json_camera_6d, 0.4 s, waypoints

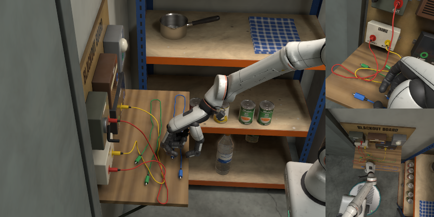R 67 173 1525, -3 94 35, -100 -5 6, 10, tips 24 44 155, 25 90 156, 9 62 105, -14 57 94, -30 55 84. Base. Camera 1160, 1 -76 -65
{"arm": {"position": [0.067, 0.173, 1.525], "rotation": [-0.078, 0.343, -0.936, -0.997, -0.054, 0.064], "gripper": 0.010, "thumb": [0.024, 0.044, 0.155], "index": [0.025, 0.090, 0.156], "middle": [0.009, 0.062, 0.105], "ring": [-0.014, 0.057, 0.094], "little": [-0.030, 0.055, 0.084]}, "base": [0.000, 0.000, 0.000]}

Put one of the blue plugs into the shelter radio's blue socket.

{"arm": {"position": [0.064, 0.225, 1.514], "rotation": [-0.078, 0.344, -0.936, -0.997, -0.053, 0.064], "gripper": 0.010, "thumb": [0.024, 0.043, 0.155], "index": [0.025, 0.089, 0.156], "middle": [0.009, 0.062, 0.106], "ring": [-0.014, 0.057, 0.094], "little": [-0.029, 0.055, 0.084]}, "base": [0.000, 0.000, 0.000]}
